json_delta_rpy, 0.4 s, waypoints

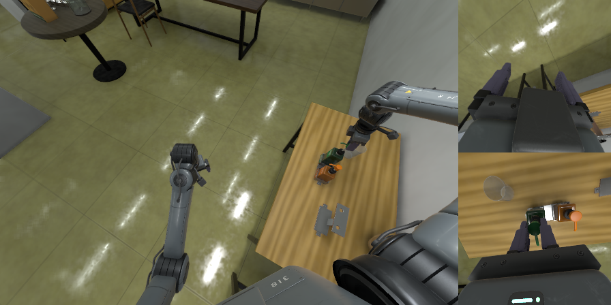R 304 -680 935, -20 -17 -96, -65 76 0, 25. L 462 31 908, 0 0 -100, 0 -100 0, 94. Camera 216 -23 1572, 39 -16 -91, -38 -92 0

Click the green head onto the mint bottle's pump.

{"right": {"position": {"x": 0.1, "y": 0.0, "z": -3.6}, "rotation": {"roll": 0.0, "pitch": -0.1, "yaw": -0.2}, "grip": 0.21}, "left": {"position": {"x": -0.2, "y": 0.0, "z": -0.4}}}
